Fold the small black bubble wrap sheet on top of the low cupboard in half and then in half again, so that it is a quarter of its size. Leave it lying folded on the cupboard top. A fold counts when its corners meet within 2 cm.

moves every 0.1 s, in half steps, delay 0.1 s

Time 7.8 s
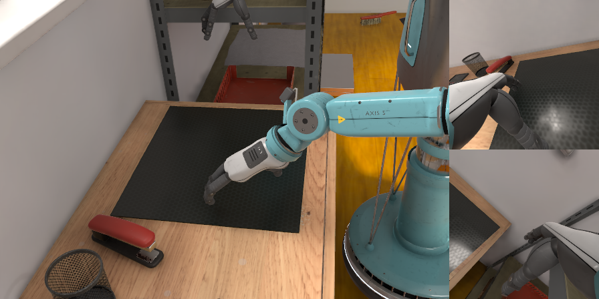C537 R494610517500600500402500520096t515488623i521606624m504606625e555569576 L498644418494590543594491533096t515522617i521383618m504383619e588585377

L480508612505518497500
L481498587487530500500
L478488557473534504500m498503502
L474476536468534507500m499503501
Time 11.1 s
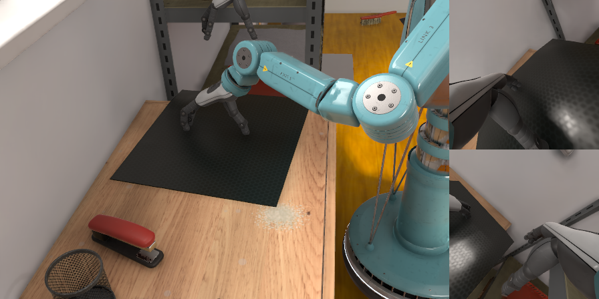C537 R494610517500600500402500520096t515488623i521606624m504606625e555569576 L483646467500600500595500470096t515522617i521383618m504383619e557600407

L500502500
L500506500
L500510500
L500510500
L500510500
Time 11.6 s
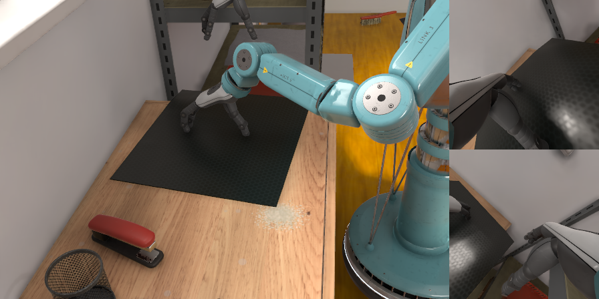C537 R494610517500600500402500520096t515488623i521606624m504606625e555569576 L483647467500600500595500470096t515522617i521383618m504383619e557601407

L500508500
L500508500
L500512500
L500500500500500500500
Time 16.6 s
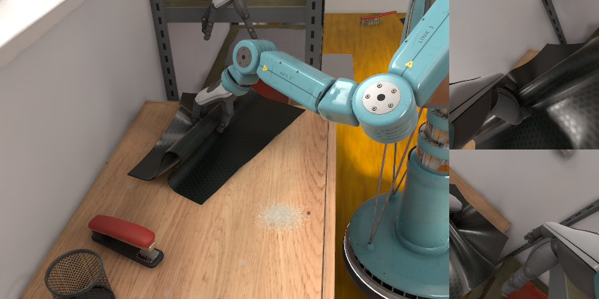C537 R494610517500600500402500520096t515488623i521606624m504606625e555569576 L483645467500600500595500470005t516460621i521443623m504439624e557600407

Lt500495499i499505499m500502500
Lt500494499i499506499m500502500
Lt500494498
Lt501493497i500507498m500503499
Lt501492497i500507498m500503499
L501492496
L502476488500502500500
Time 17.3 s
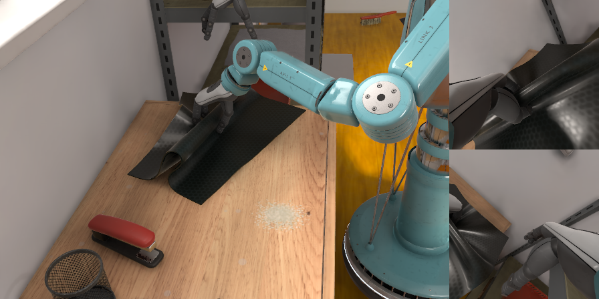C537 R494610517500600500402500520096t515488623i521606624m504606625e555569576 L483645467500600500595500470003t516460622i521444624m504441623e557600406

L504452480502504501500i499507498m500502500
L503430471502504504500m500502500
L504412464502506507500t501491497
L507404461502508507500i500508497m500502499
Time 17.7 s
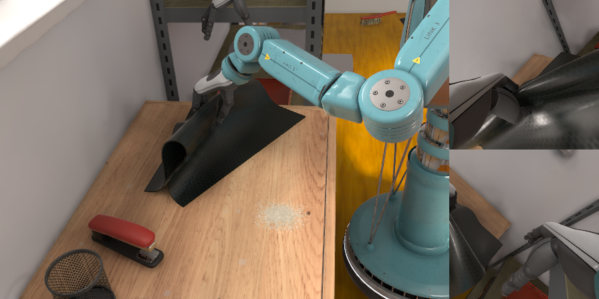C537 R494610517500600500402500520096t515488623i521606624m504606625e555569576 L484631461497600501594503467002t516461622i521445625m504442624e558594400

L507406458505510512500t501490497
L505416457508514518500
L504438461512516523500
L501470472515518526500m500502500
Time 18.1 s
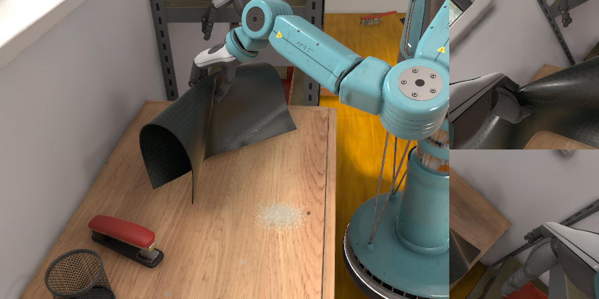C537 R494610517500600500402500520096t515488623i521606624m504606625e555569576 L485614453485599507589517459001t516460622i521444625m504443623e564585389

L499496483518518526500
L498506490518516526500
L499506492519514527500t500490497i499509497m500502499
L498504493519516527500
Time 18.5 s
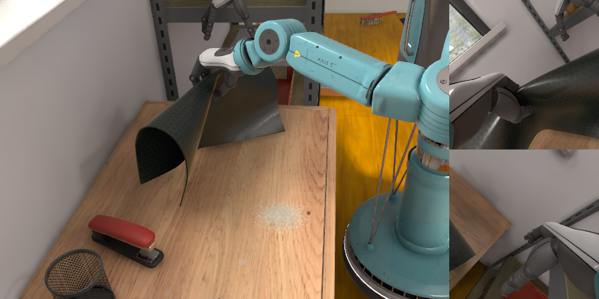C537 R494610517500600500402500520096t515488623i521606624m504606625e555569576 L484613451468592522579539452001t516460622i521444625m504443624e573582381

L500506494519516527500e525478480
L501508498522518527500t500490496i499510496m500503499
L496506499519514524500e496454486
L488502495513506519500e484450494
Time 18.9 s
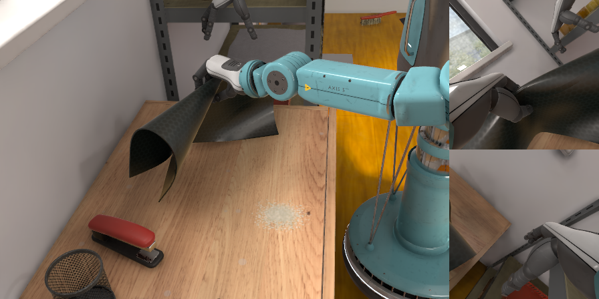C537 R494610517500600500402500520096t515488623i521606624m504606625e555569576 L483614451456581539564559450000t516459623i521444625m504444624e576576378

L495502493510504513500e483452496
L502504494509508511500
L502506494508508509500
L501508498509508511500
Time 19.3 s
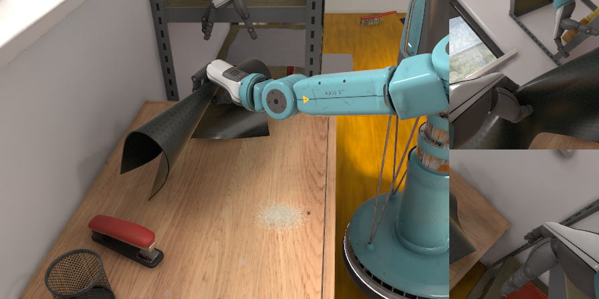C537 R494610517500600500402500520096t515488623i521606624m504606625e555569576 L482614449450573546556568452000t516459622i521444625m504444624e573569377

L498512496514510517500
L502526488514512520500
L514554475511510515500
L524578465
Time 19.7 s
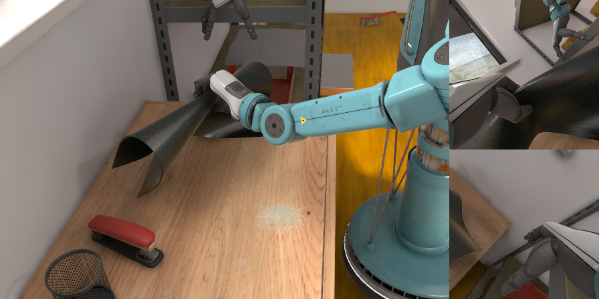C537 R494610517500600500402500520096t515488623i521606624m504606625e555569576 L483620447446563556544578455000t516459622i521444625m504444624e571573379

L534588460
L539588460497500497500
L542578457489500491500
L539564460482500484500
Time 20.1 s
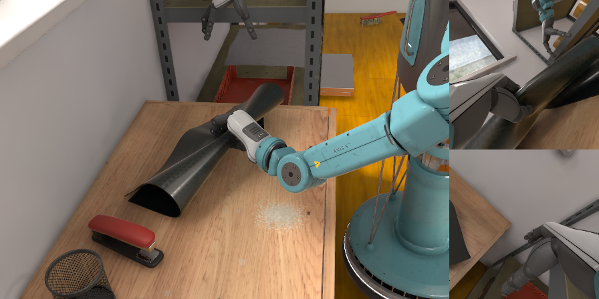C537 R494610517500600500402500520096t515488623i521606624m504606625e555569576 L491637438448565555545576453000t516459622i521444625m504444624e573578380

L533546468477500478500
L520528480474500475500
L509512492472500474500
L503502503472500474500
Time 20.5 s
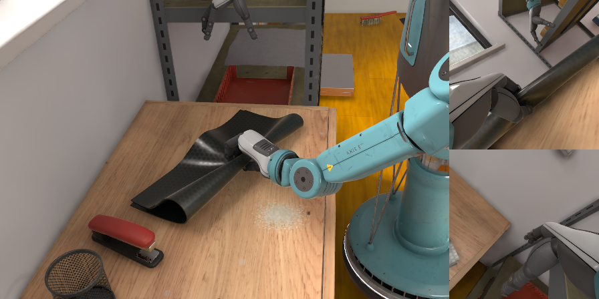C537 R494610517500600500402500520096t515488623i521606624m504606625e555569576 L496645433460581542556558441000t516460623i521444625m504444624e575573377

L499498507474500475500
L496498507475500476500
L496498505477500478500
L496500505478500479500
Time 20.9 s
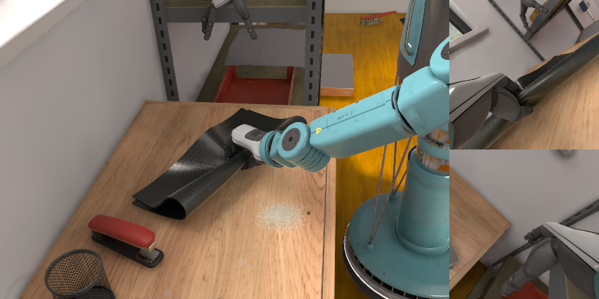C537 R494610517500600500402500520096t515488623i521606624m504606625e555569576 L497645434475593526564536432000t516460623i521445625m504444624e572566377

L498500506480500480500
L498502506480500480500
L496502502480500480500e448448530
L496502499483500483500
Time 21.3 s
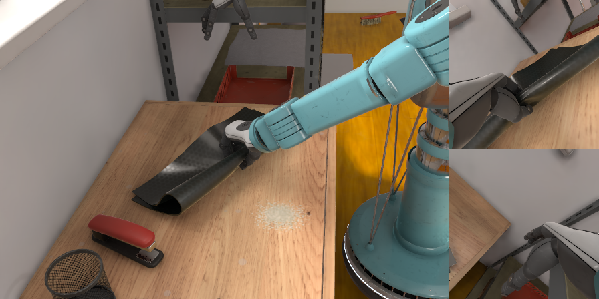C537 R494610517500600500402500520096t515488623i521606624m504606625e555569576 L496645435488599513568517429000t516460623i521445625m504445624e563556382

L497504497485500484500
L498502499486500488500t501489496
L498504499489498491500e492500506
L500504500
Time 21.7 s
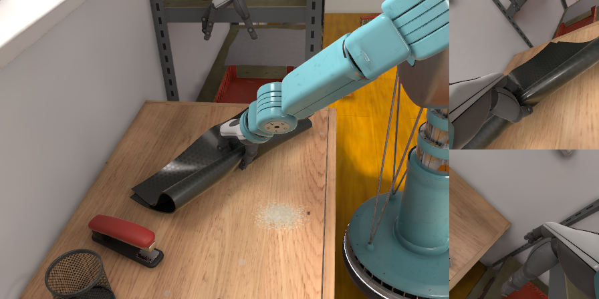C537 R494610517500600500402500520096t515488623i521606624m504606625e555569576 L496646434497600503569505428001t516460623i521445625m504445624e558552385

hold
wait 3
L503504497
L506504492t500497500i500501500m500495502
L512504489t499521504i500478504m500474504
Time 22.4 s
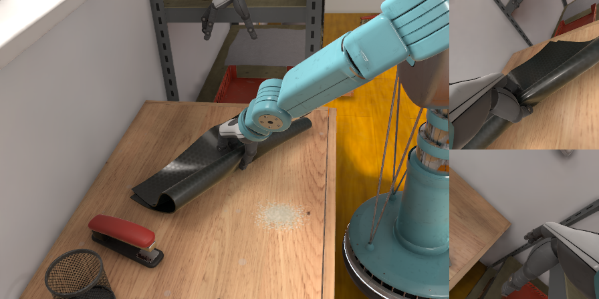C537 R494610518500600500402500520096t515488623i521606624m504606625e555569576 L496646434497600503569504428001t516460623i521445625m504445624e559552385

L515504486t499544502i500457502m500462504
L516504485t500547499i500454499m500461501e521514484
L519506484i500461493m501465496
L518504482i500476492m501475494
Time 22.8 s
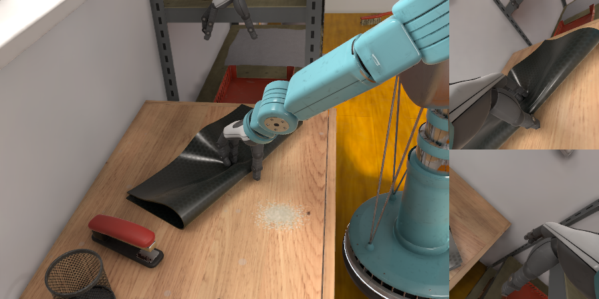C537 R494610518500600500402500520096t515488623i521606624m504606625e555569576 L499646431497600503569504428084t515502626i521402627m504405627e563554381

L517502483i500490496m501483495
L517500483i500503501e527512484
L517500483i500508503m500506502e526514485
L514502483i500507503m500510503e524510487
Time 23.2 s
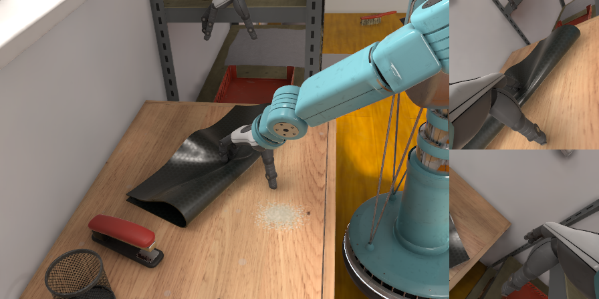C537 R494610517500600500402500520096t515488623i521606624m504606625e555569576 L503646427497600503569504428096t515511623i521390623m505384622e569556378

L510500488m499510503e519506490
L509502492i500502501e514504493
L503500497m500503501e504504498
hold
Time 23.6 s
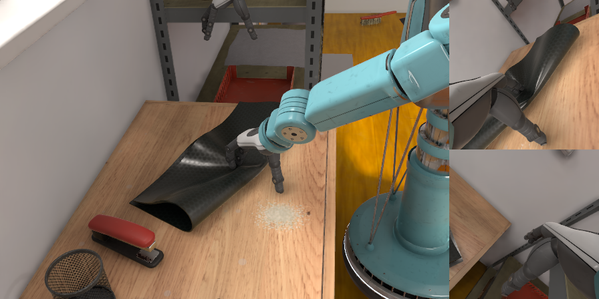C537 R494610517500600500402500520096t515488623i521606624m504606625e555569576 L505646425497600503569504428096t515511623i521395625m504394625e572557377

Lm500502500
Lm500502500
Lt503498501i500498499m500501500
Lt528481502i501490496m500493499
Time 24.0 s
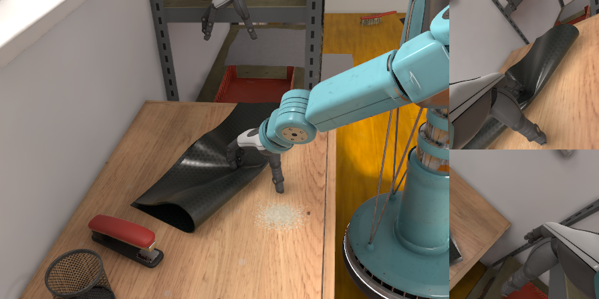C537 R494610517500600500402500520096t515488623i521606624m504606625e555569576 L505646425497600503569504428096t516511624i521396625m504396625e572557377

Lt554451491i503474486m500479496
Lt556424472i504468479m500467490
Lt524412455i504473479m500462480
Lt491429459i503484485m500476485
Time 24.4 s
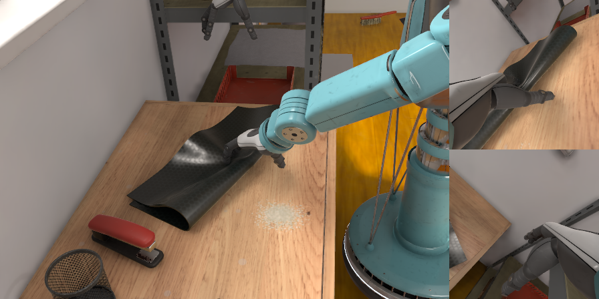C537 R494610517500600500402500520096t515488623i521606624m504606625e555569576 L505646425498600503569504428060t580439600i525367608m504362615e571557377

Li502491491
Lt484483490m500494494
Lt490493497i501496496m500495495
Li500497496
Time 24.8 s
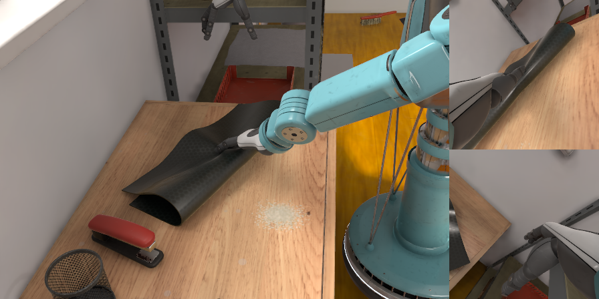C537 R494610517500600500402500520096t515488623i521606624m504606625e555569576 L505646425498600503569504428029t559398575i527359601m504348604e571557377

Li500497496
Lt501500500i500497497
Lt501500500i500499499
hold
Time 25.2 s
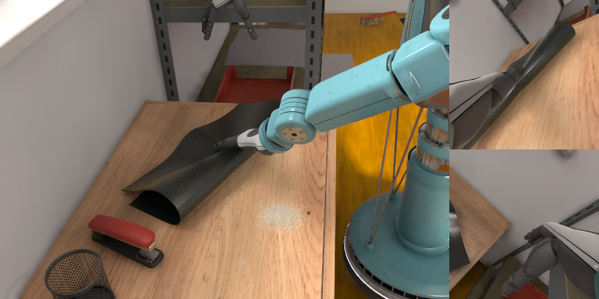C537 R494610517500600500402500520096t515488623i521606624m504606625e555569576 L505646425498600503569504428031t557397574i527356596m504347602e571557377

Lt501500500
Lt499500500
hold
L503506497503502503500t497499500
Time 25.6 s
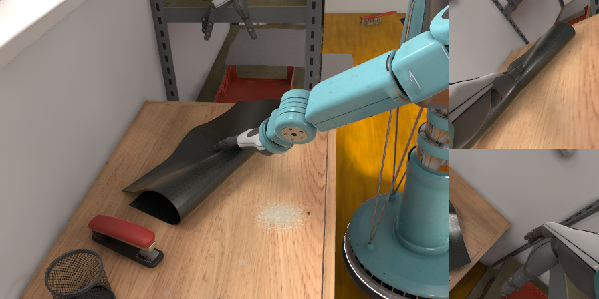C537 R494610517500600500402500520096t515488623i521606624m504606625e555569576 L505646425498600503569504428031t557397574i527356597m504347602e571557377

L506512490508502506500t499500500
L511520483511500509500t499500500
L513524479514500512500
L512526476514500515500
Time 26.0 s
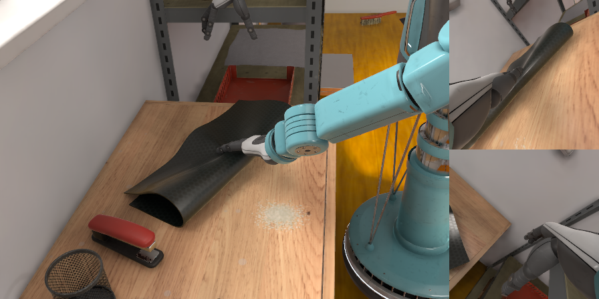C537 R494610517500600500402500520096t515488623i521606624m504606625e555569576 L507650423492599510568513428030t555396574i527356597m504347602e575561375

L514526475514500515500
L513524479512500513500
L509518484509500511500
L503512490506500508500
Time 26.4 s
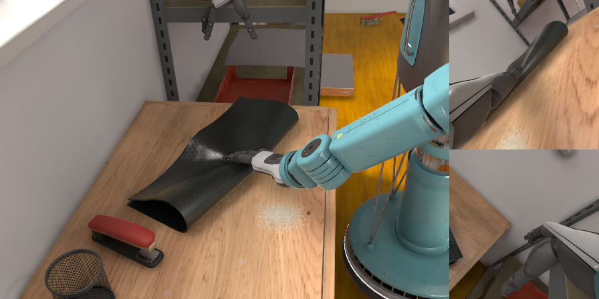C537 R494610517500600500402500520096t515488623i521606624m504606625e555569576 L509654418483597519567525430030t555397574i527356597m504347602e579565374

L501506496
hold
hold
hold
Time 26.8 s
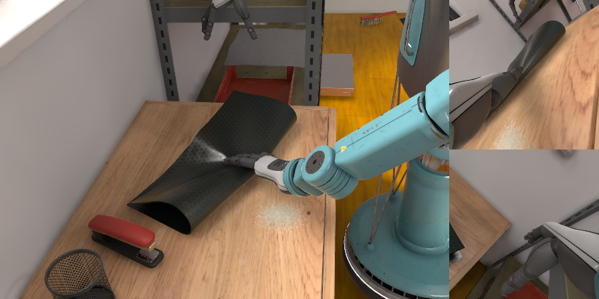C537 R494610517500600500402500520096t515488623i521606624m504606625e555569576 L509655418481596520566528430030t555397574i527356597m504347602e579565374

hold
hold
hold
hold
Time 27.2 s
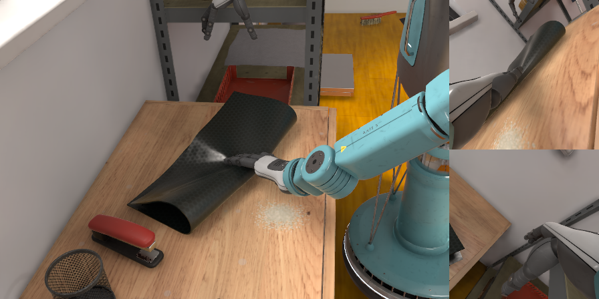C537 R494610517500600500402500520096t515488623i521606624m504606625e555569576 L509655418481596520566527430030t555397574i527356597m504347602e579565374

hold
L499506502503500503500
L498512506506502505500
L496518507509504508500
L495524509512504510500
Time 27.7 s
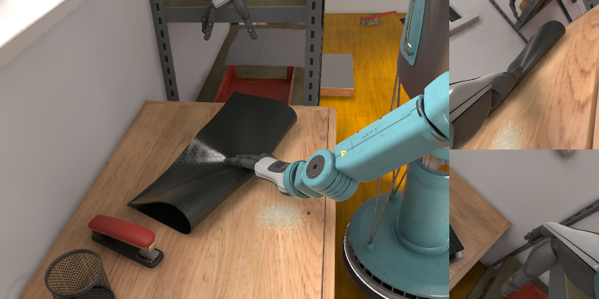C537 R494610517500600500402500520096t515488623i521606624m504606625e555569576 L508656419479595523565531430030t555397574i527356597m504347602e578568375

L496530507509504511500
L496530507508502509500
L497526503506500505500
L499518502503500503500
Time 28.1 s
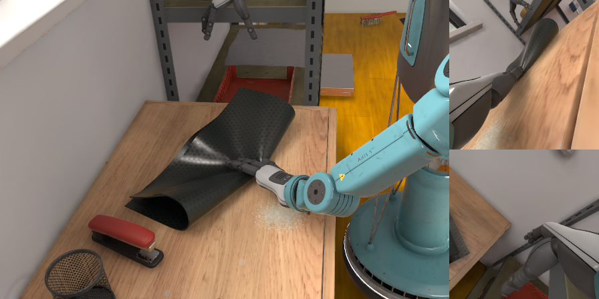C537 R494610517500600500402500520096t515488623i521606624m504606625e555569576 L507662420473591530561540432031t556397574i527356597m504346601e576574377

L500512500t500499500m501501501
Lm501502502
Lm501503503
Li500502502
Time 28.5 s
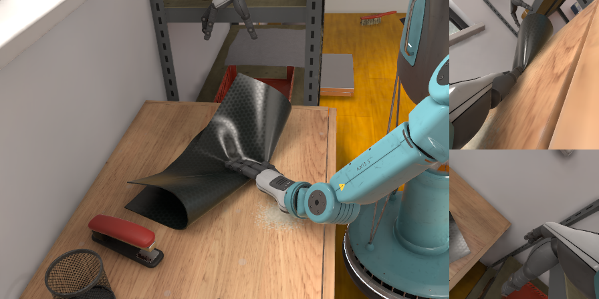C537 R494610517500600500402500520096t515488623i521606624m504606625e555569576 L507663421472590532560543432031t556396574i527355595m504345600e575575378

Li500503502m500503504
L503506500
Li500503503m500503505
Lt499500501
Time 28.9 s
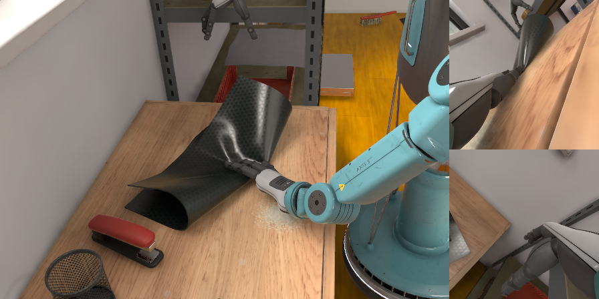C537 R494610518500600500402500520096t515488623i521606624m504606625e555569576 L507663421472590532560543432031t556396574i527356595m504345600e575575378

Li500503504m501504505
Lt500500501m501505505
Lt501501500
Lt499500500
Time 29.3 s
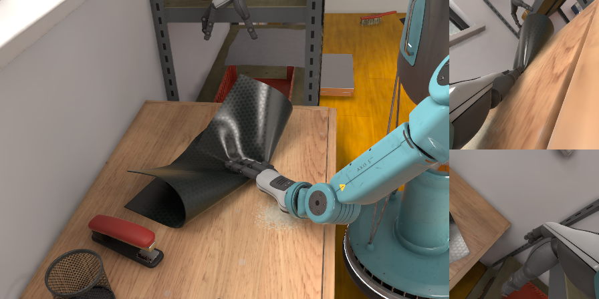C537 R494610517500600500402500520096t515488623i521606624m504606625e555569576 L507663421471590532560543433030t556396575i527356596m504346601e575575378

Lt497499500i499503504
Lt494498500
Lt498499500
Lt502501500
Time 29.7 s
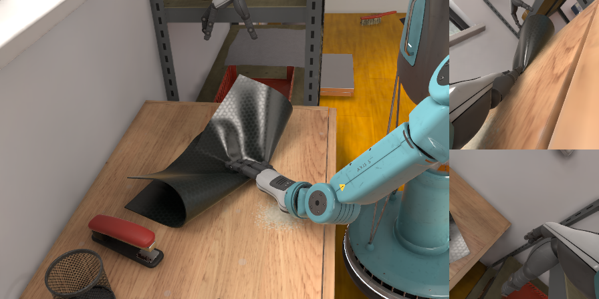C537 R494610517500600500402500520096t515488623i521606624m504606625e555569576 L507663421471590532560543433029t552395574i527356597m504346601e575575378

Lt504502500m500505505
hold
Lt503501500
Lt501500500i500503503
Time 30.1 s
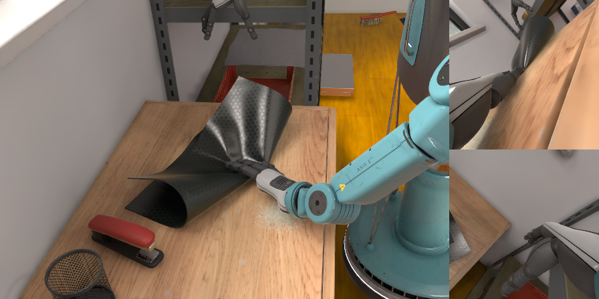C537 R494610518500600500402500520096t515488623i521606624m504606625e555569576 L507663421471590532560543433030t556397574i527357597m504347601e575575378

Lm501504505
Lt499499500
hold
hold
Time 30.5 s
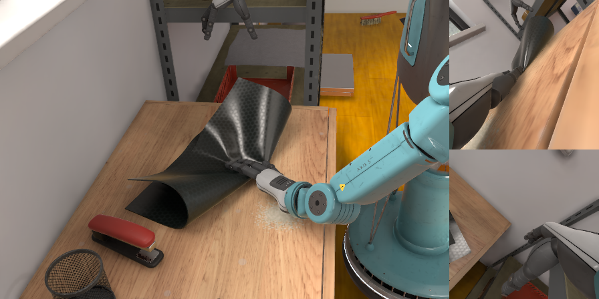C537 R494610517500600500402500520096t515488623i521606624m504606625e555569576 L507663421471590532560543433030t557396574i527357597m504346602e575575378

Lt501500500
Lt500501500m501505505
hold
Lt497499500
Lt493497500
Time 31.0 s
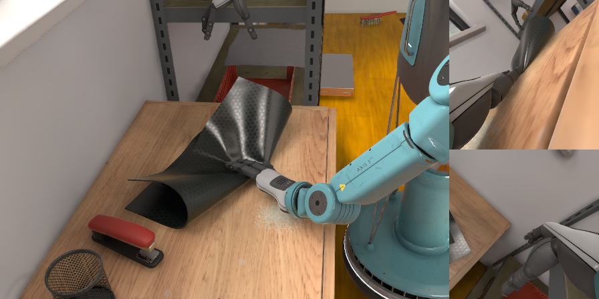C537 R494610518500600500402500520096t515488623i521606624m504606625e555569576 L507663421471590532560543433031t558397574i527357597m504347602e575575378

Lt498499500
Lt499500500
Lt503501500
hold
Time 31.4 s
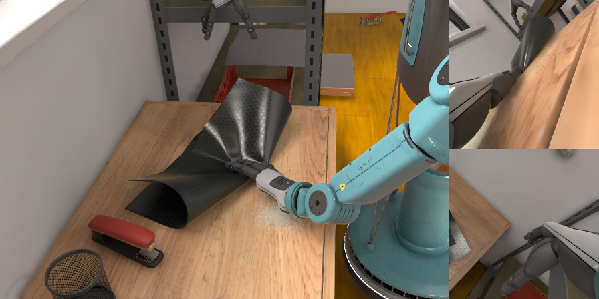C537 R494610518500600500402500520096t515488623i521606624m504606625e555569576 L507663421471590532560543433029t554396574i527357597m504347602e575575378

hold
hold
hold
Le490494502
Li499502503e483488504
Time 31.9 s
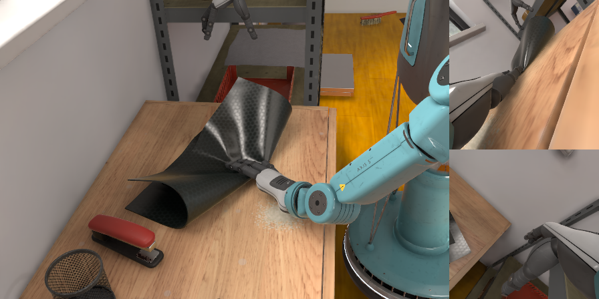C537 R494610518500600500402500520096t515488623i521606624m504606625e555569576 L507663421471590532560543433030t556396574i527357597m504347602e575574378

hold
Le482488506
hold
Li499503502e478486507
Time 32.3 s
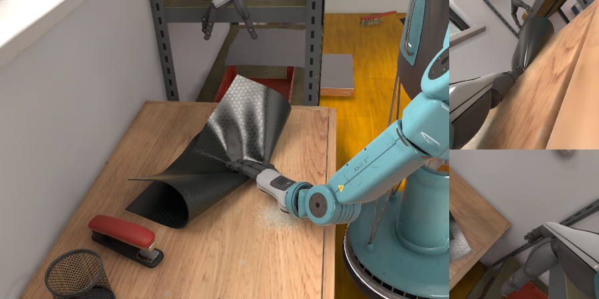C537 R494610517500600500402500520096t515488623i521606624m504606625e555569576 L507663421471590532560543433030t556396574i527356597m504347602e572572379

Li499502502e478486507
L501494498i500503502
L501470498495500493500
L503440497494500492500
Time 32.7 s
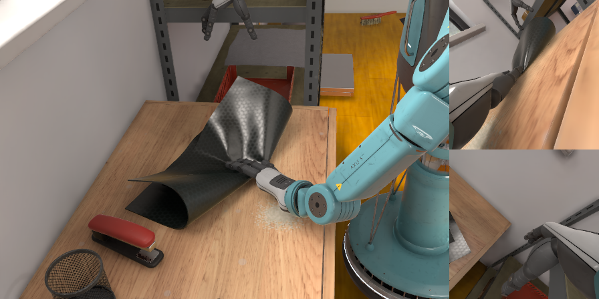C537 R494610517500600500402500520096t515488623i521606624m504606625e555569576 L507659420473591531561541432026t556396574i526359599m505350606e571568378

L505412497492498494500i500499499m500500501
L514408496492490494500m499497497
L521414497497476495500i500498499m499496496
L524430497498466496500i500498499
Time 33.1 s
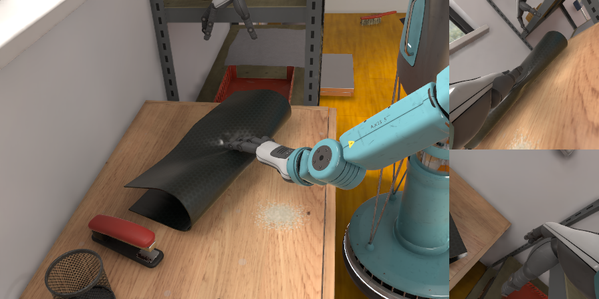C537 R494610517500600500402500520096t515488623i521606624m504606625e555569576 L510643420474593525568536436028t556396574i526358598m504348604e587560371

L521442497498464499500
L517458496498464499500
L513472498500464497500
L508486499500464497500
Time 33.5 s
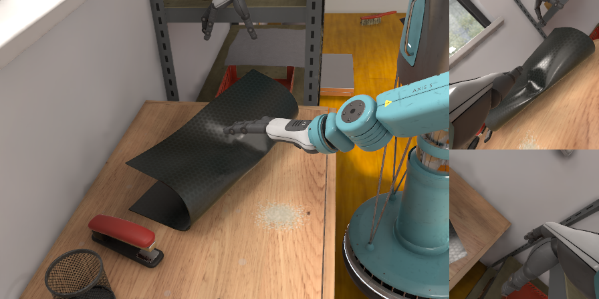C537 R494610517500600500402500520096t515488623i521606624m504606625e555569576 L513633419470594516583534456030t556396574i527356597m504347602e600559369

L504496501498464499500e517518501
L499500504498464499500
L499500504498464499500e483504501
L498500506497464500500
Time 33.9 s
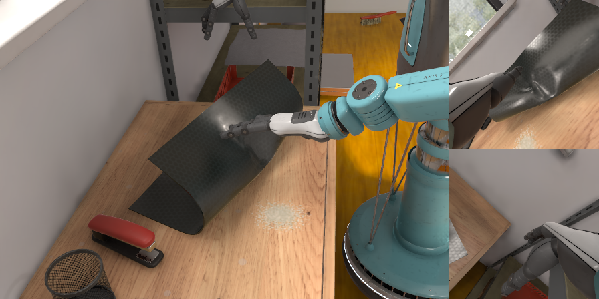C537 R494610517500600500402500520096t515488623i521606624m504606625e555569576 L513632419468594507592533479030t556396574i526356597m504347602e601561369

L496502505497464500500e453492502
L493500505500462500500
L494502508500462500500
L492500509497464500500
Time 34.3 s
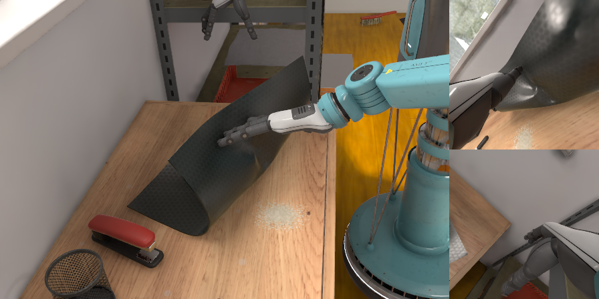C537 R494610517500600500402500520096t515488623i521606624m504606625e555569576 L512632420467594498594533505030t556396574i526356597m504347602e590560370

L491502511497464500500
L489502509499462502500e424504524
L487502510499462502500e426510529
L485502511498464499500e428516536
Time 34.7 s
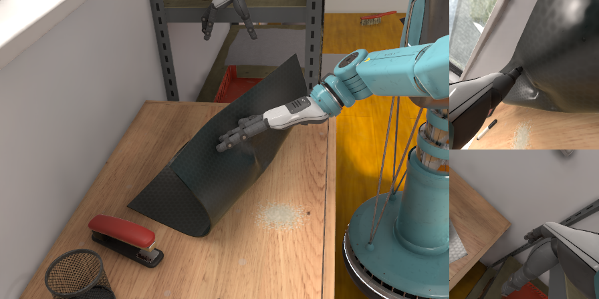C537 R494610517500600500402500520096t515488623i521606624m504606625e555569576 L510633422468594488589534529030t556396574i526356597m504347602e574561376

L481500513497464500500e425514541
L478500513499464502500e427510545
L477500515499464502500
L473500516499464502500
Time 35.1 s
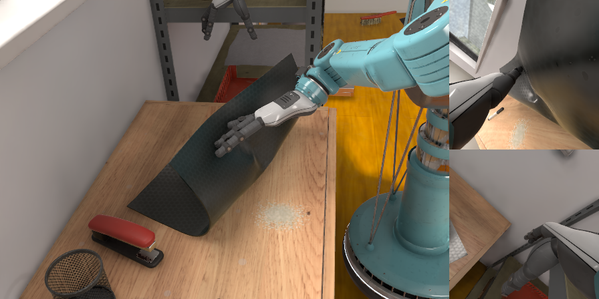C537 R494610517500600500402500520096t515488623i521606624m504606625e555569576 L506633424472594480578535552030t556396574i526356597m504347602e560564385

L472502518499464502500
L470502517497466503500e443508557
L473502516497468503500e452506553
L474500515500472503500e464508545
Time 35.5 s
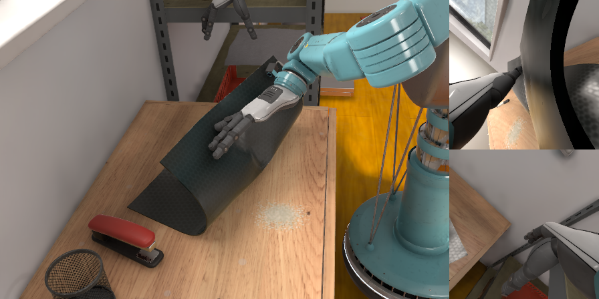C537 R494610517500600500402500520096t515488623i521606624m504606625e555569576 L499633428477593472560537571030t556396574i526356597m504347602e548566396

L478502510500478503500e474508533
L486502507499486502500
L493500505
hold
